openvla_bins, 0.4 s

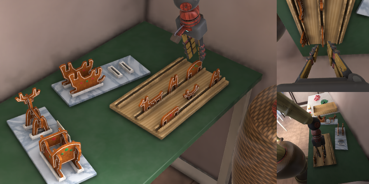R 204 -136 1587, 21 54 81, -76 -43 49, 32. Camera 997, 4 -78 -63

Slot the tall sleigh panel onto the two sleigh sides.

127 129 129 128 128 128 61
